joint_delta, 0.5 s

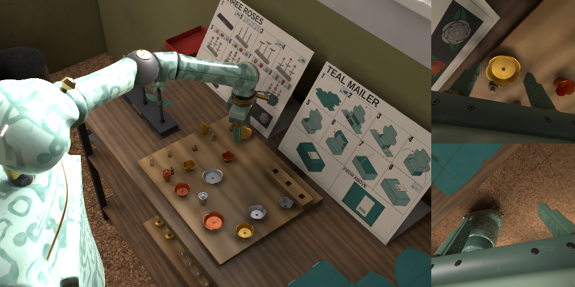R joints 95 57 -77 92 131 -124 77, 521 -355 226, 0 0 -100, 0 -100 0, 110. L joints 82 50 -90 51 115 -87 -5, 566 485 37, 0 0 -100, -52 -85 0, 73. Torso joints 294. Base. Camera 312 -566 1127, 11 67 -73, 99 -17 -1

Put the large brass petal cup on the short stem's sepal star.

L491494502489495510491500 B500500500
